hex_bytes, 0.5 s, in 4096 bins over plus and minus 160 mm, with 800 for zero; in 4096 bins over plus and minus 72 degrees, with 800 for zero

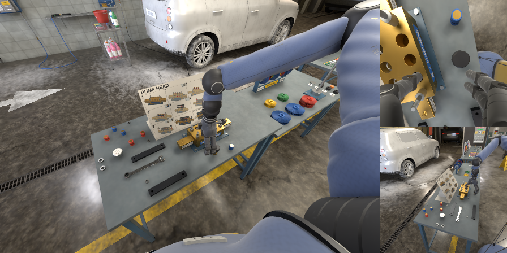R 83 625 479, -1 100 3, 19 4 -98, 99, tips 0 -61 177, 15 60 178, -15 60 178. Base. Head -15 46. Camera 695, 0 72 69, 100 0 0

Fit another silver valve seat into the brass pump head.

7FC79169D80080080053D800800800800800800800800800800800800800800
